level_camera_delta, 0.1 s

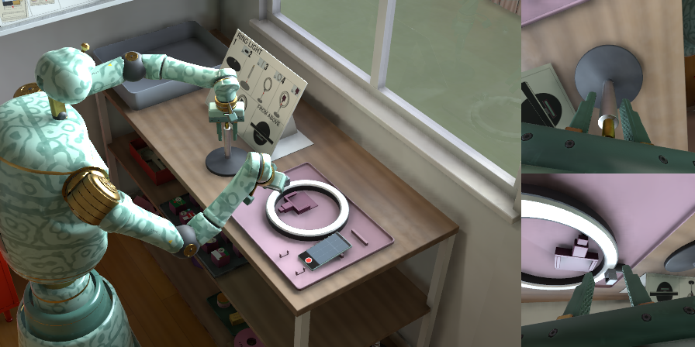R 37 1443 1659, 23 82 53, -92 0 40, 42. L -108 1417 1882, 0 100 1, -100 0 -4, 36. Base. Camera 2328, 0 64 77, 100 0 0

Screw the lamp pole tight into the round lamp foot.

R500500500 L499501499500449499500 B500500500
